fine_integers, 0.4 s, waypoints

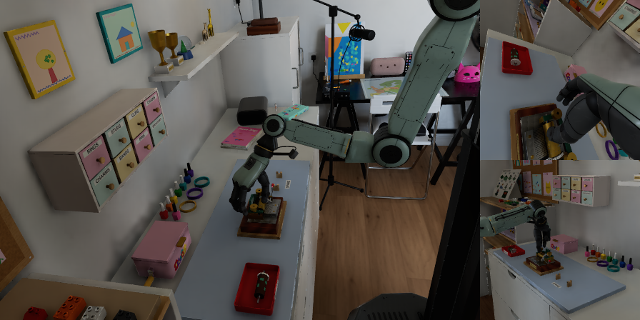R 586 -42 967, 0 0 -100, 80 60 0, 64, tips 19 16 149, 30 99 150, 8 100 150, -14 48 80. Camera 500 873 1658, 11 -86 -49, -99 -5 -12
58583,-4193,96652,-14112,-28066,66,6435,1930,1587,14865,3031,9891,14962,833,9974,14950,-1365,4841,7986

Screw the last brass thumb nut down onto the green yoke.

58661,-4190,96630,-14123,-28066,51,4097,1937,2574,14867,3032,8579,14972,832,8670,14952,-1367,4852,7991
